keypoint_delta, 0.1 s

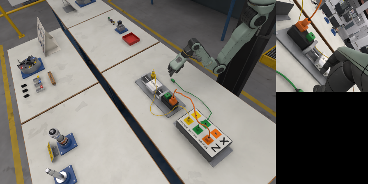R 149 966 936, -19 96 20, -82 -4 -57, 22, tips 20 28 149, 20 85 150, 8 53 89, -14 48 79. Base. Camera 1955, -11 77 63, 99 14 0

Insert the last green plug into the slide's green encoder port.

R515526499483487531490489537t500500500i500500500m500500500r500500499 B500500500
